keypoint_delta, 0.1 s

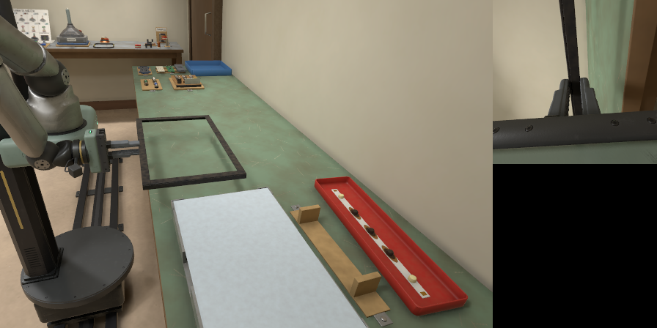R -283 405 791, 95 0 32, 0 100 0, 14. Base. Camera 461, 3 48 88, 100 -6 0

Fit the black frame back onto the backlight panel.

R516501465500511500501482500
